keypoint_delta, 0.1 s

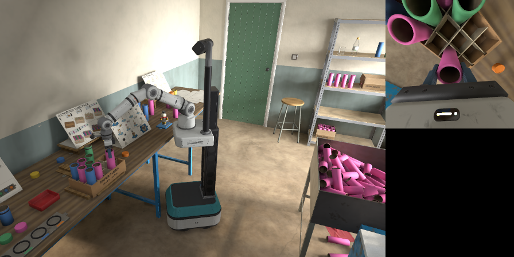R -543 870 1402, 0 100 0, -38 0 93, 53. Base. Camera 1057, 1 43 90, 100 -1 0

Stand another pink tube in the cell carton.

R500527501498500503501500495 B500500500
